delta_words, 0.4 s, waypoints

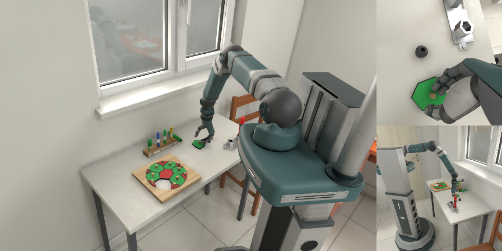R 98 812 1194, -57 81 11, 78 58 -22, 29, tips 15 25 124, 24 68 125, 7 69 125. Base. Camera 859, 2 52 85, 100 -4 0

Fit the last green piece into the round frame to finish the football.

R right 1 up 23 away 1 tipaway 11 ccw 36 tipleft 1 close 2t500501500i499500500m500498500 B500500500
